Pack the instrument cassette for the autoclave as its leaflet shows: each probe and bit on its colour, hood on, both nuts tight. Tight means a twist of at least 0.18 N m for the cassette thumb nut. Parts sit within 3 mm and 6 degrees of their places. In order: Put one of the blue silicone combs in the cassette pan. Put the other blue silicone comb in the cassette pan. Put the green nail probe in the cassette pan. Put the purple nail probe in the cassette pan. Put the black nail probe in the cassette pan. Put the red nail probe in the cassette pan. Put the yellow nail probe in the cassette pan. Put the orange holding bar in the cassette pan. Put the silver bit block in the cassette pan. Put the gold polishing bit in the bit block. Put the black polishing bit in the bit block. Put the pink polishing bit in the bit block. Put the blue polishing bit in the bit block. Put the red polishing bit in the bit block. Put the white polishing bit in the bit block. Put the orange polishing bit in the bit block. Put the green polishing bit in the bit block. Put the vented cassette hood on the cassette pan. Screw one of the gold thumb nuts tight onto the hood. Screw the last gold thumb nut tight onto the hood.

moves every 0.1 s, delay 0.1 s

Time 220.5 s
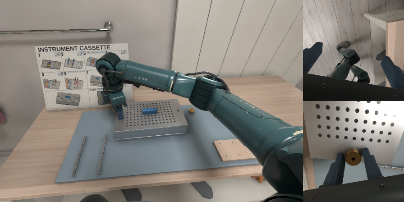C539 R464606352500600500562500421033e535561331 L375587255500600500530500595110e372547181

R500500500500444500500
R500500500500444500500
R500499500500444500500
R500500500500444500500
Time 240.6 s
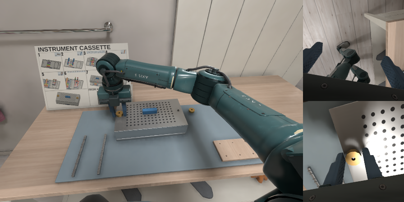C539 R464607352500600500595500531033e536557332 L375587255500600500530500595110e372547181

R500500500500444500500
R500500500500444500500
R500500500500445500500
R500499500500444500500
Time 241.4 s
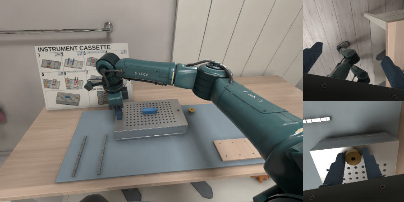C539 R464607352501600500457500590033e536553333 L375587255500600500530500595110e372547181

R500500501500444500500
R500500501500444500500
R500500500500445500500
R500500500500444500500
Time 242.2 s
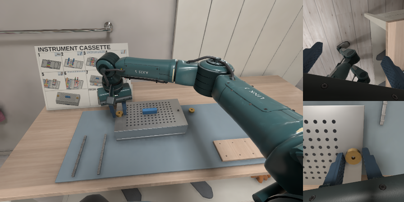C539 R464607352500600500415500447033e536550333 L375587255500600500530500595110e372547181

R500500500500479500500
hold
hold
R501501500500513500500
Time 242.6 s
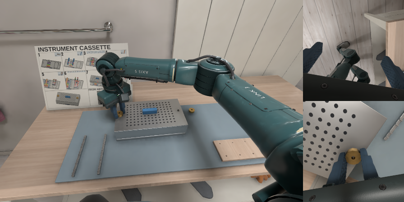C539 R464607352500600500434500425025e536550333 L375587255500600500530500595110e372547181

R501501500500536500500
R500501500500553500500
R500501500500558500500
R500501500500558500500
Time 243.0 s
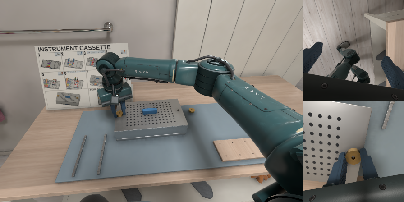C539 R464607352500600500404500473025e536551333 L375587255500600500530500595110e372547181

R500501500500558500500
R500501500500558500500
R500501500500558500500e500507499
R499501500500558500500
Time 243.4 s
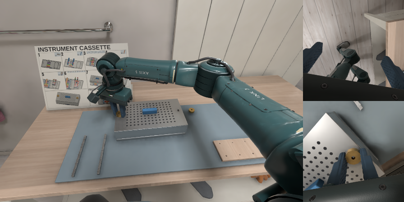C539 R464607352500600500418500557025e537553333 L375587255500600500530500595110e372547181

R499501500500558500500
R499501500500558500500
R499501500500558500500
R499501500500558500500
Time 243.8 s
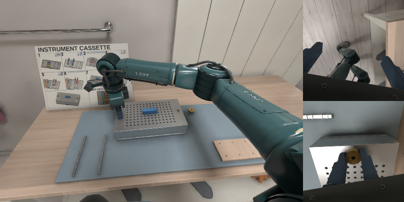C539 R464607352500600500491500600025e537554333 L375587255500600500530500595110e372547181

R499501501500558500500
R499501501500558500500
R499501501500558500500
R499501501500552500500
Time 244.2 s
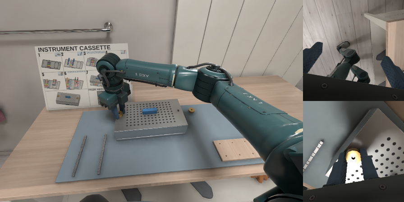C539 R464607352500600500571500571025e536556332 L375587255500600500530500595110e372547181

R499501501500542500500
R499501501500535500500
R500501501500533500500
R500501501500533500500
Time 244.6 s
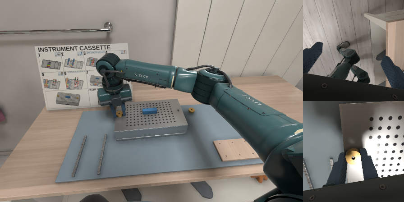C539 R464607352500600500598500519026e536557332 L375587255500600500530500595110e372547181

R500501500500532500500
R500501500500532500500
R500501500500532500500
R500501500500524500500
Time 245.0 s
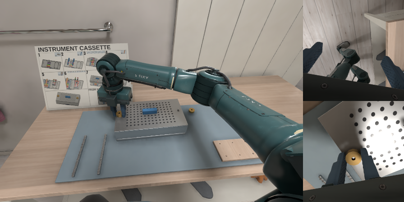C539 R464607352500600500596500471027e536558332 L375587255500600500530500595110e372547181

R500501500500511500500
hold
hold
R500500500500509500500
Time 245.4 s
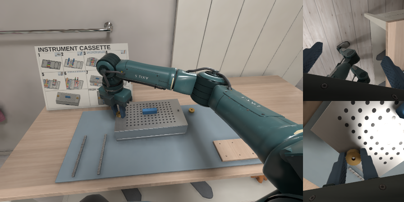C539 R464607352500600500590500457025e536559332 L375587255500600500530500595110e372547181

R500500500500517500500
R500500500500521500500e498505499
R500500500500521500500
R500500500500513500500
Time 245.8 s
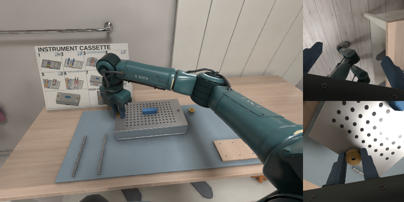C539 R464607352500600500578500438027e536560331 L375587255500600500530500595110e372547181

R500500500500505500500
hold
hold
R500500500500501500510
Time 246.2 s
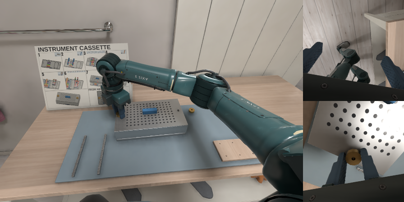C539 R464607352500600500574500432027e536560331 L375587255500600500530500595110e372547181

R500500500500501500509
hold
hold
R500496500
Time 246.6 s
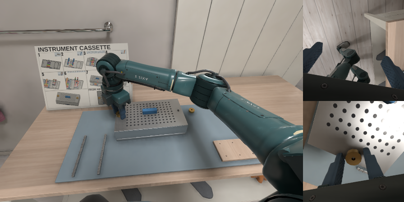C539 R464607352500600500573500432036e536560331 L375587255500600500530500595110e372547181

R500489500500499500500
R507480502500492500504
R519475505500480500500
R534478509500468500500
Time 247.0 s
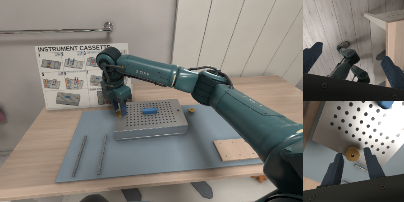C539 R468599353500600501582500443040e539557333 L375587255500600500530500595110e373547181

R546488512500458500500
R551498513500452500500
R549503513499449499500
R546505512499449499500
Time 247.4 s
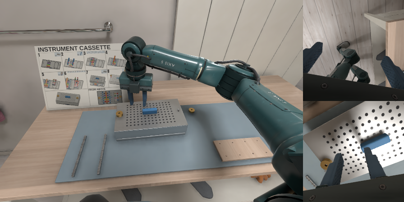C539 R488597358500600500600500509040e558554333 L375587255500600500530500595110e372547181

R543505511500450500500
R543505511500449500500
R543504511500449500500
R543504511500449500500
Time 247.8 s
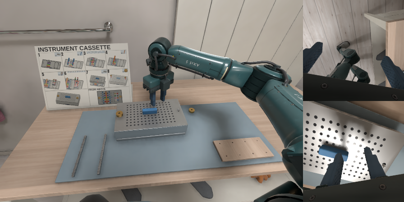C539 R507599363500600500566500575040e574554329 L375587255500600500530500595110e372547181

R543505511500449500500
R544505512500449500500
R546506512500450500500
R548511512500451500500
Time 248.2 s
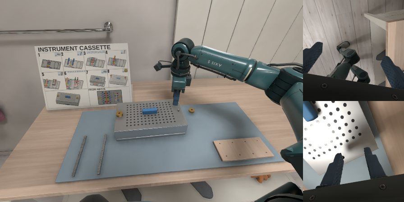C539 R527601369500600500495500600040e587552323 L375587255500600500530500595110e372547181

R548517512500453500500
R539521511501461500500
R525523507501473499500
R511518503500485499500
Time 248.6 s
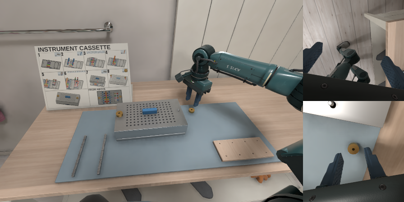C539 R543610373500600500442500581040e595554318 L375587255500600500530500595110e372547181

hold
R500502500500499500500
hold
hold
R500512500500493500500
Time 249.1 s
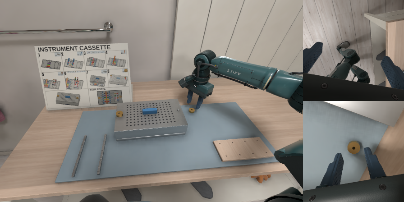C539 R544612373500600500438500578040e595554318 L375587255500600500530500595110e372547181

R499523500500487500500
R499524500500490500500
R500518501501497500460
R500510500
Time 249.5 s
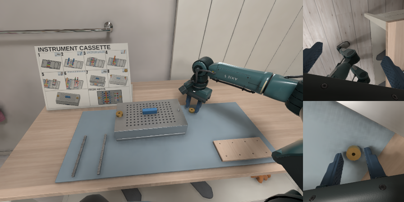C539 R544620373500600500428500569039e594557318 L375587255500600500530500595110e372547181

R500502500500500500500
hold
R500498500500499500500
R499491500500496500500
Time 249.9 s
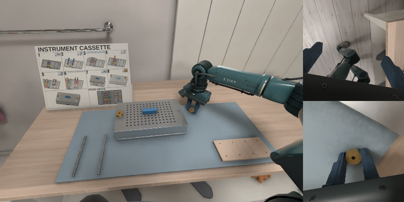C539 R544622373500600500428500569026e594557318 L375587255500600500530500595110e372547181

R498483499500490500500
R495475497500477500500
R490471495500465500500
R485472493500459500500
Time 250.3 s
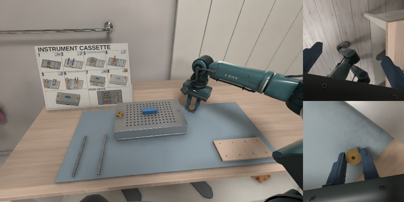C539 R542614372500600500413500549026e594554318 L375587255500600500530500595110e372547181

R481477491500457500500
R479482490500456500500
R477485489500456500500e490493508
R474486487500457499500e488493509
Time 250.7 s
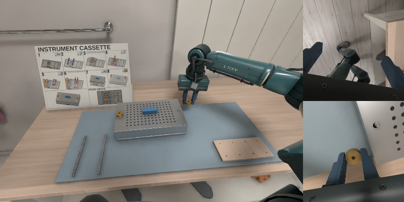C539 R534604368500600501401500485026e592552321 L375587255500600500530500595110e372547181

R473488487500460499500e487496509
R477493488499468500500e489499507
R483499491499478500500e492499505
R491501495500489500500e495500503
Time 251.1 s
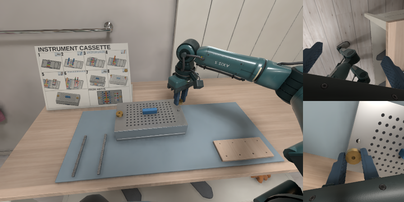C539 R524600363500600500423500437026e587550324 L375587255500600500530500595110e372548181

hold
R500500500500500501500
hold
R501501500500500500500
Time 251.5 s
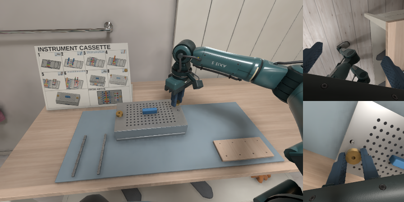C539 R522600362500600500427500432026e587550324 L375587255500600500530500595110e372547181

R504505495
R507509490
R506510492
R502508497
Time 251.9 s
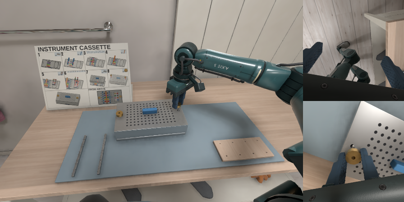C539 R524603360500600500427500432026e590551322 L375587255500600500530500595110e372547181

R500507500
R500507501500504500500
R500504501500524500500
R500502501500545500500
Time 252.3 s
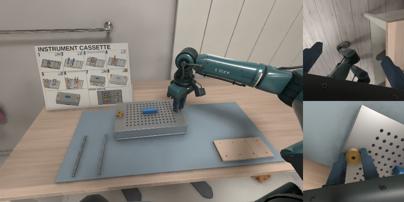C539 R524605359500600500422500437026e589552322 L375587255500600500530500595110e372547181

R500502501500555500500
R500502501500557500500
R500502501500558500500
R500502501500558500500
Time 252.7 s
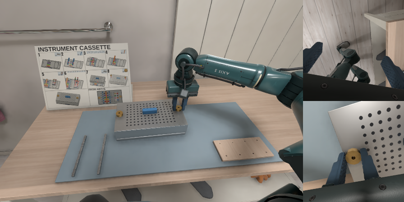C539 R524605359500600500401500513026e589554322 L375587255500600500530500595110e372547181

R500502501500557500500
R500502501500557500500
R500502501500558500500e500500500
R500502501500558500500
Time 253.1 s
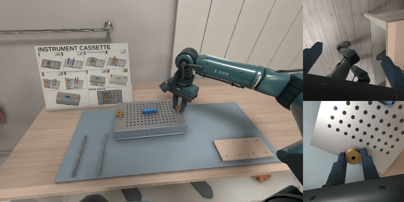C539 R524605359500600500445500584026e589554322 L375587255500600500530500595110e372547181

R500502501500558500500
R500502501500558500500
R500502501500558500500
R500502501500558500500
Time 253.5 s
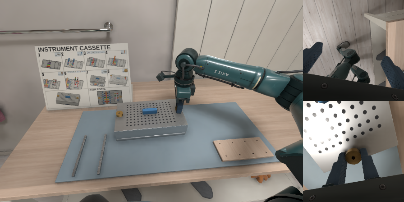C539 R524606359500600500528500596026e589556322 L375587255500600500530500595110e372547181

R500502501500557500500
R500502501500557500500
R500502501500558500500e500500500
R500502501500558500500
